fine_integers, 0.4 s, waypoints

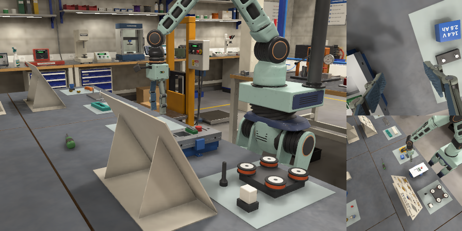R 447 -217 142, 0 1 -100, -10 -100 -1, 79. Base. Camera 1080 872 442, -53 -81 -26, -84 55 0
44699,-21695,14179,-31290,1492,50,7853,0,0,0

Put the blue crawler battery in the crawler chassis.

48192,-33772,11549,-31295,2480,2,7850,8,8,2
